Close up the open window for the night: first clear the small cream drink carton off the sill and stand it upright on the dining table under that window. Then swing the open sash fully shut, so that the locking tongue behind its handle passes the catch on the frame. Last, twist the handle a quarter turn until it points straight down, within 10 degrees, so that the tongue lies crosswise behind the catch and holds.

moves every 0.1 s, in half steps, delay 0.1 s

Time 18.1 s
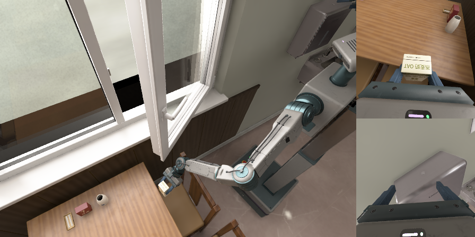C554 R748628559469544584593534517110e841649489 L486801339447571455434499575057e583713328

L445502489495522503500
L432506487497528502500
L427510487498530501500
L427512487498530501500
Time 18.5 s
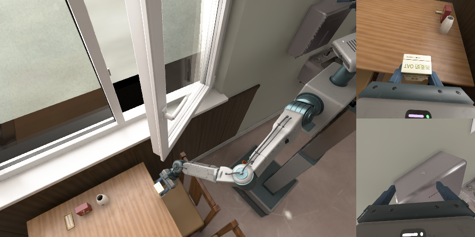C554 R748628559469544584593534517110e841649489 L479802337442570458441500581057e584719329

L431512490499528503500
L438510493499526503500
L446508495501522502500
L450506497500520500500
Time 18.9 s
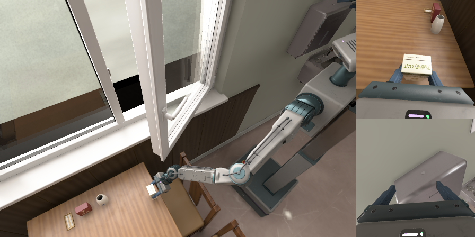C554 R748628559469544584593534517110e841649489 L468805335436570467455500589057e583728335

L454508497500518500500
L460512498499518503500
L473520502
L487526501499508503500
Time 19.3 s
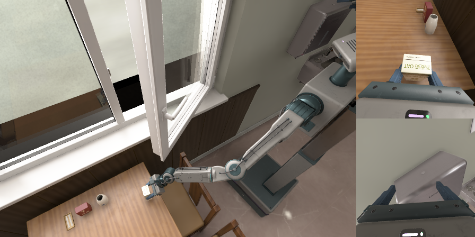C554 R748628559469544584593534517110e841649489 L459807334433570475465500594057e580734343

L497524502
L500518500500502500528
hold
hold
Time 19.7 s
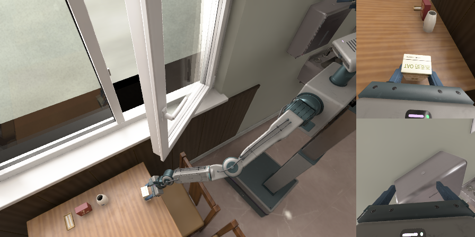C554 R748628559469544584593534517110e841649489 L458812335432569477468500595057e579738349

hold
hold
L502498499
hold
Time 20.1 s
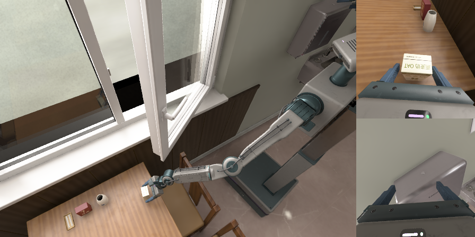C554 R748628559469544584593534517110e841649489 L458812335432569477468500595085e578738350

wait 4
L502496499
hold
hold
L510482501
L518466503
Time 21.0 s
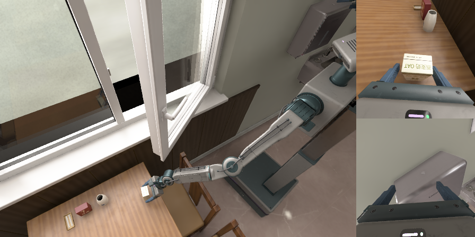C554 R748628559469544584593534517110e841649489 L458812335432570477468500595085e578738350

L529444506499498503500
L538432510499496505500
L537434511497494515500
L530444512497490523500
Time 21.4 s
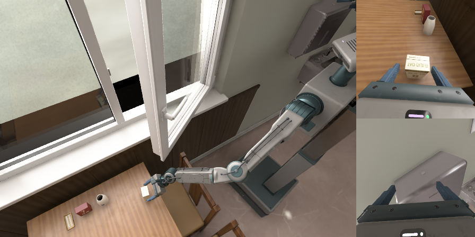C554 R748628559469544584593534517110e841649489 L461805335431569476467500594085e581732340

L522452513498488529500
L518452510500486532460
L517448509504488537460
L517442506504488542460
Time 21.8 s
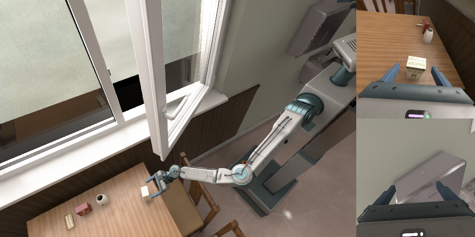C554 R748628559469544584593534517110e841649489 L465796337423557470461496592085e584724331

L520436507506488545500
L522432506507490547460
L525428506509492550460
L525428506509494550460
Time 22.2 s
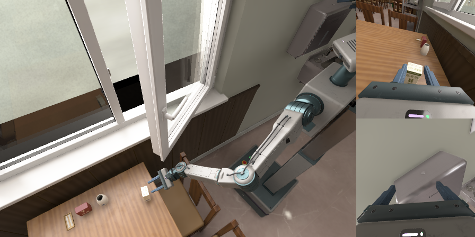C554 R748628559469544584593534517110e841649489 L468787338414538466458484589045e584717327

L527428507510498552460
L530428503512500551460
L533428501512502551472
L535430500513504550500
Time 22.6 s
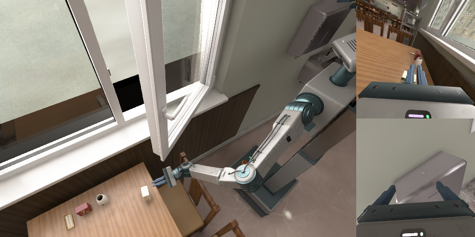C554 R748628559469544584593534517110e841649489 L472776339407515466463468587000e584710325

L538430498513506550500
L539432495513508550500
L542432496515512549500
L543432498515514549500
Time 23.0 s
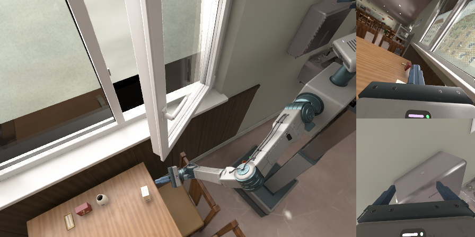C554 R748628559469544584593534517110e841649489 L478766338405491470477454586000e583704324

L544432500514516547500
L544430504514516547500
L546430510516518546500
L543430518515522545500
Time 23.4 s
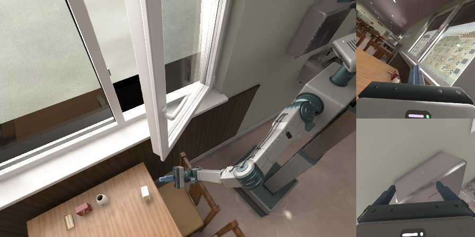C554 R748628559469544584593534517110e841649489 L484756338408469476497444582000e582700325

L541434534513528541500
L537442550510534536500
L532454570503538528500
L527468584495544519500
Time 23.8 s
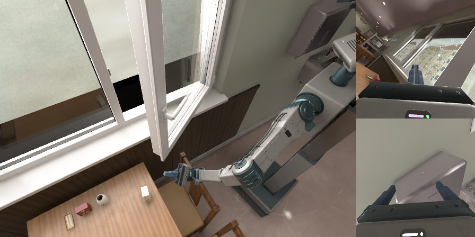C554 R748628559469544584593534517110e841649489 L490746344414451487522440577000e580697326

L527484593489546513500
L530498594485546506500
L533508583486538504500
L531510565488530503500
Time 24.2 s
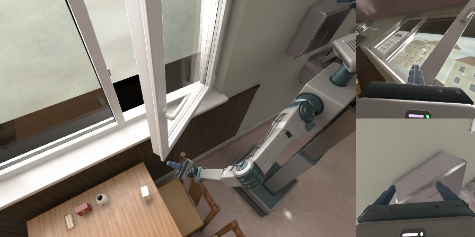C554 R748628559469544584593534517110e841649489 L494744358417445510544446572000e581698325

L522508541492520502500
hold
L507500508
hold
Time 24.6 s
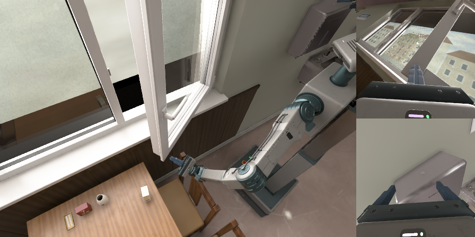C554 R749628559469544584593534517110e841649489 L497745365419445521553449568000e584702323

hold
hold
L486496508496500498500
L474496515493502492500
L466496520492504491500
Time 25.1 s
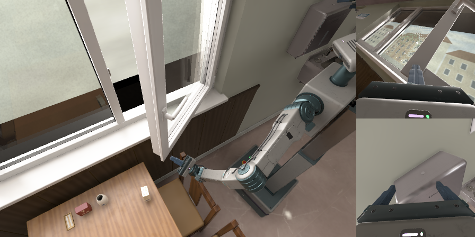C554 R748628559469544584593534517110e841649489 L498746365419445522553450568000e584701323

L464498521491504489500
L464498521492504491500
L464498521494504490500
L459498524494504490500
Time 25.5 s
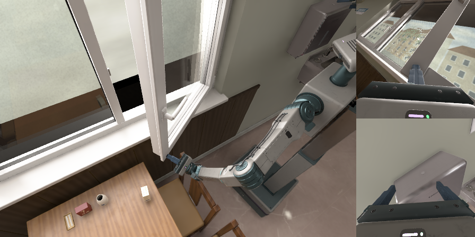C554 R748628559469544584593534517110e841649489 L492745368417451526551450570000e581699325

L456498528496504489500
L449498532495506487500
L445498537494506485500
L442498539494506482500
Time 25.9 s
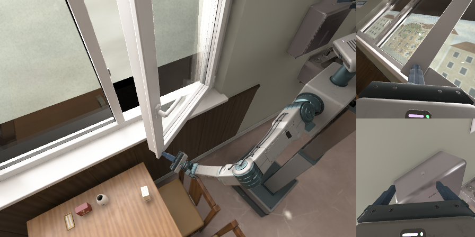C554 R749628559469544584593534517110e841649489 L485745372415456529550449570000e580699326

L439498543493506481500
L439498546492506479500
L438498548492504479500
L439498550492504479500
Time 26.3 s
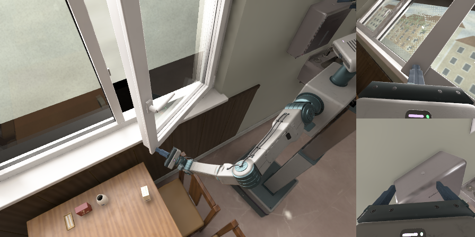C554 R749628559469544584593534517110e841649489 L475745379412466533547447570000e580702327

L441498549494504478500
L443498550494504478500
L447498548494504478500
L450496548494504478500
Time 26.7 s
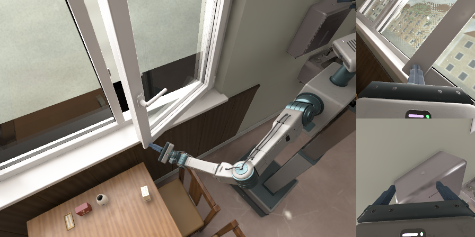C554 R748628559469544584593534517110e841649489 L465745386410478536542444571000e581709328

L450496548492504479500
L451496550493504481500
L451498550495504480500
L451498555495504480500
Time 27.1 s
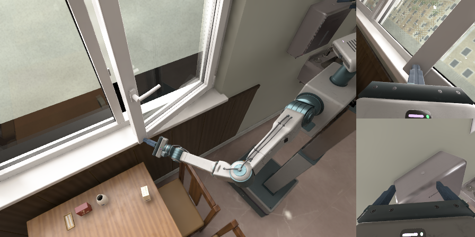C554 R749628559469544584593534517110e841649489 L456745394408490539537442572000e580717332

L451496555496504481500
L453496558496506481500
L455496557497506483500
L456496556498506485500
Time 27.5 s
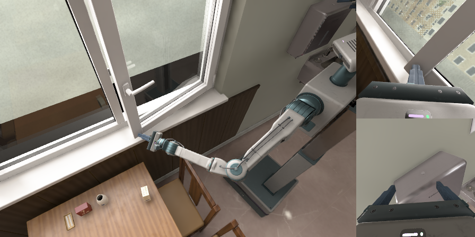C554 R749628559469544584593534517110e841649489 L449745401408499540533440573000e578726340

L460496554497506488500
L465496551498506489500
L469496546497506490500
L473496541498506492500
